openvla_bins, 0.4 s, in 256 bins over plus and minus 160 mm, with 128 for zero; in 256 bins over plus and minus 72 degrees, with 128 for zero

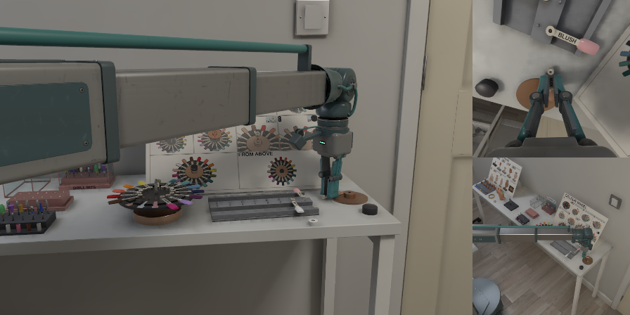R 204 71 929, 1 97 25, -52 -21 83, 7. Base. Camera 323, -1 -97 -25

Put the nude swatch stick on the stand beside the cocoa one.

127 121 126 128 128 128 10 128 128 128
